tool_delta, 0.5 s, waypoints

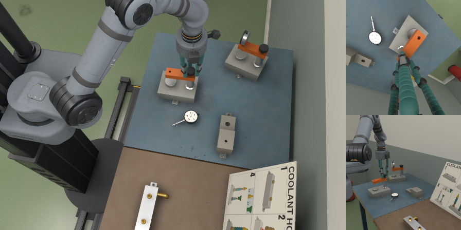R 29 925 622, 0 100 0, -91 0 41, 34. Base. Camera 1074, -4 90 43, 100 4 0

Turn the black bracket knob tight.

R500500500500500547491
